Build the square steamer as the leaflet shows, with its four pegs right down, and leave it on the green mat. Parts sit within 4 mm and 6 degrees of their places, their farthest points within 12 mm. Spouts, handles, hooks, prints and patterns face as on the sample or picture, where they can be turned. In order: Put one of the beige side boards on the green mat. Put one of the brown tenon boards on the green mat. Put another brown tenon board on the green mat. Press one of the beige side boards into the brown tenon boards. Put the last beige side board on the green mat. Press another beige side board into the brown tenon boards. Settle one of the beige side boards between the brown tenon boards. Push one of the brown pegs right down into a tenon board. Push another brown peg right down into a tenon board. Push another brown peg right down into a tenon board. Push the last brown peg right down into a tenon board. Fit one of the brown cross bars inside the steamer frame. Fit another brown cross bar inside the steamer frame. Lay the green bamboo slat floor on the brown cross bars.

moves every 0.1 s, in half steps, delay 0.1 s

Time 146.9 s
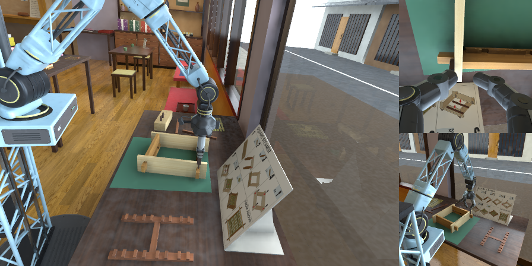C527 R513634471501600507507493599022t500476675i530624658m500522678r470622659e434481452

R499536504r500505496
R499540504t500498501
R499536504t500498502r500502498
R499528504t500498502
Rt500498502
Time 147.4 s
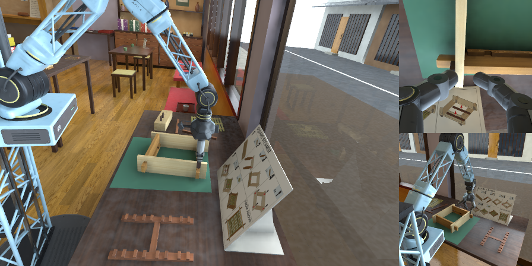C527 R513639471501600506507494600022t500477675i530624658m500522678r470625657e436484453

hold
Rt500498502
R499514504t500497502m500501500
R499500506
R499482508t500497502
R497464507
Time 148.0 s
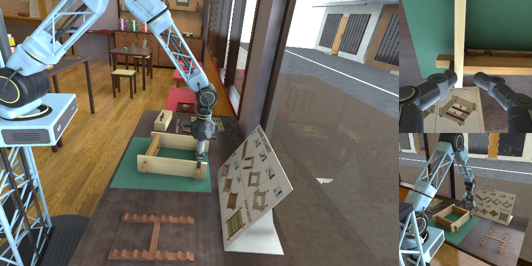C527 R513638472501600507507493600025t500474677i530624658m500522678r470625657e435483453

R495452509502498498500
R483458535501488496500t500502499
R469472565501476490500e465468525
R460488586503470479500e458464532
R453496598504466471500e456464530
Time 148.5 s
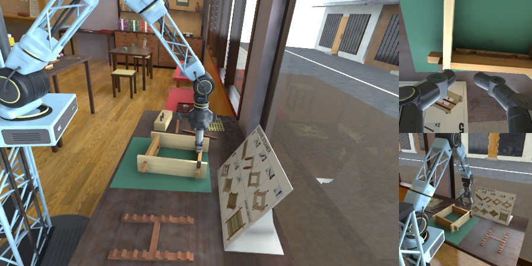C527 R508629482506599508494492600025t500474677i530624658m500522678r470625657e426475457

R449502598505466465500
R449504598505464463500
R450504600505464467500
R452502600504466473500
R453502598501466482500
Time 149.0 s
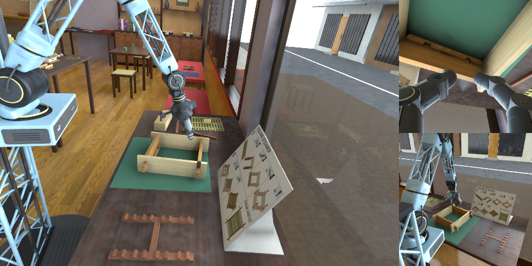C527 R496629506530594517464494593025t500475676i530624658m500522678r470625657e418469465

R453502599497466490500
R455504599495466495500
R455504599495466495500
R455502599495466495500
R453502599495466495500
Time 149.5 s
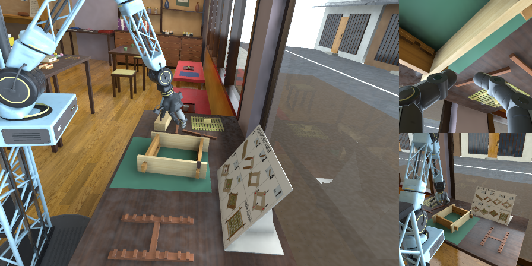C527 R483630536532591526433502575025t500475676i530624658m500522678r470625657e412468484

R455504599493466497500
R455502599494466499500
R456502601488466504500
R458502601483466510500e519524532
R458502603476466519500e536536529
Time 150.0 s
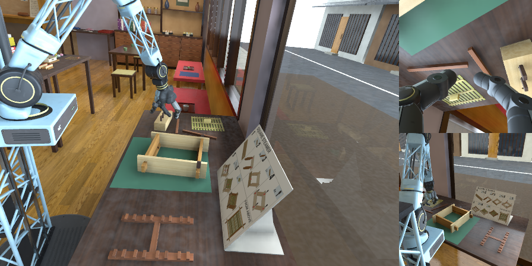C527 R472631561526593528415508552025t500475676i530624658m500522678r470625657e411470494

R460502603471466526500e549550535
R460502603471466526500e553562549
R458502603473466526500e547568562
R461506594478468519500
R465512580488472512500
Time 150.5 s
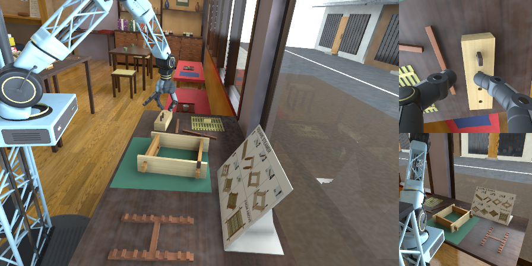C527 R460631588499600508402497521025t500475676i530624658m500522678r470625657e422484506

R479522549495482505500
R493528519
R497520505
hold
hold
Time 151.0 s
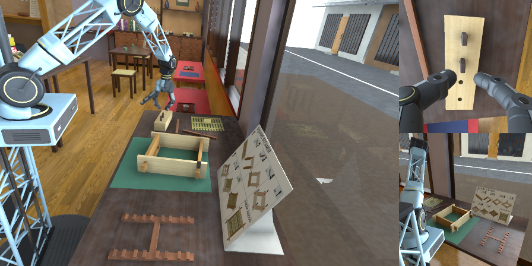C527 R454637600493600501401493507025t500475676i530624658m500522678r470625657e426494516

R502500498
hold
hold
hold
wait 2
R500512500
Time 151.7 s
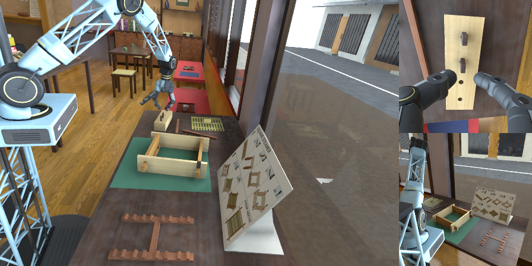C527 R454637600493600501401493508025t500475676i530624658m500522678r470625657e426494516

R502524500
R502536500498500500500
R502538500
R500532500
R500524500
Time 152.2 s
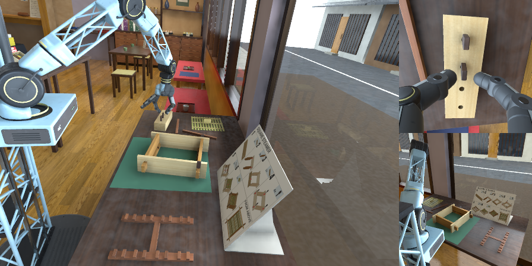C527 R455644600493600500401493508025t500475676i530624658m500522678r470625657e428499519

hold
R500504500
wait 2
Rt500505499m500497500
Rt500506499m500496500
Rt500506500
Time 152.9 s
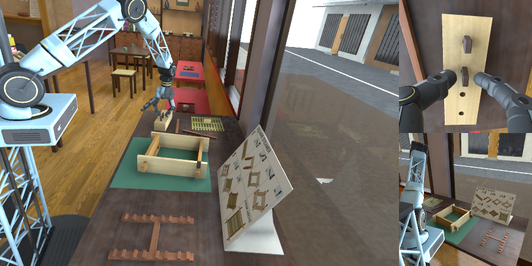C527 R455647600493600500401493508022t500476676i530624658m500521678r470625657e429500519

Rt500505500m500496500
Rt500505500m500496500
Rt500505500m500496500
Rt500505500m500496500
Rt500505500m500496500
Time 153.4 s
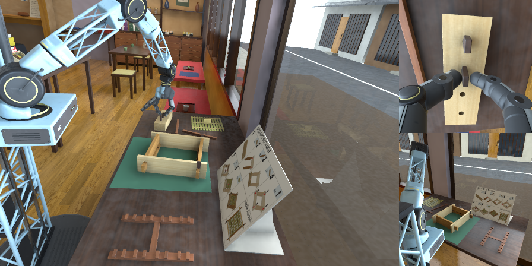C527 R455647600493600500401493508008t500484676i530624658m500516678r470625657e429500519

Rt500502500m500496500
Rt500507497i500499501m500488495r500497502
Rt500515492i500496504m500476488r500493506
Rt500523488i500492507m500467481r500493506
R500488500i500491507r500492506
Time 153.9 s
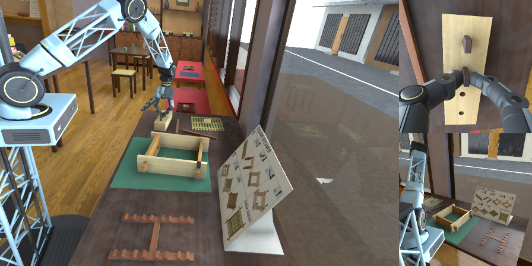C527 R455647600493600500401493508003t500487676i530623659m500513677r470622659e429500519

R500470500i500492506m500467482r500492506
R500446498i500492506r500492506
R500424498i500492505r500492505
R501410490500504500500i500492505r500492505
R501406476500510502500i500496503r500492505
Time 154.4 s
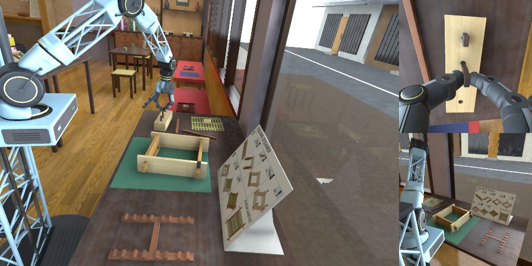C527 R455633599493600501401493508002t500487675i530608670m500513677r470608669e425491514

R499422450500518502500i500495503r500492505
R499452419498528500500
R498478399498534500500i500499500
R499492393500536502500i500499500
R499498393500536502500i500498501e468456448
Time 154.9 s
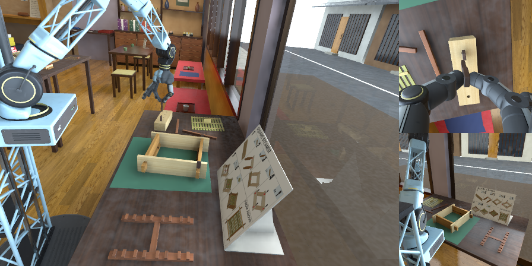C527 R455619581494600502405493531002t500487675i530603673m500513677r470599675e416476498

R499500393498538500500
R497500393498538500500i500496502
R499500391498536500500
R501500391498536502500
R499500393498538502500
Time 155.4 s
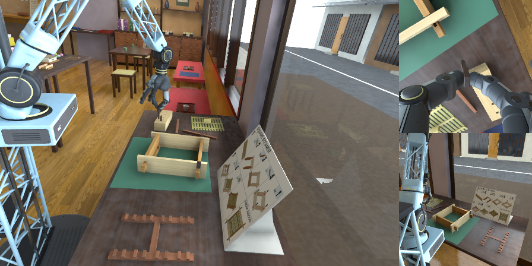C527 R454619551495600504421493561002t500487675i530599675m500513677r470599675e408466485

R499500393500538500500i500498501
R497500393500536500500
R497500393498536500500
R499500393498536500500
R499500393498536500500
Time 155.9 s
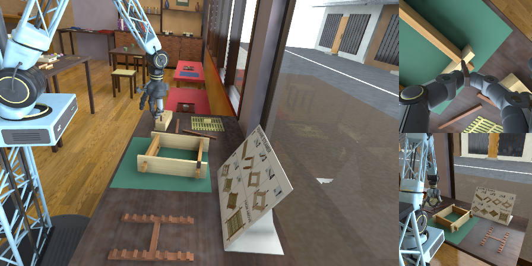C527 R454619525496600506445493583002t500487675i530597676m500513677r470599675e401460475

R499500393498538500500
R499500393498538500500
R497500393498536502500
R497500391500536500500
R499502393500538500500
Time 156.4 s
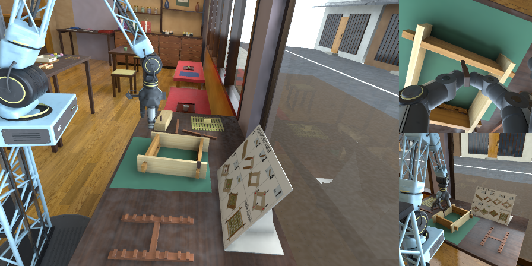C527 R454619496498600507477493597002t500487675i530597676m500513677r470599675e394456464

R498502399498536500500
R497504409498530500500
R499514434498522500500
R499526464498512500500
R500526488
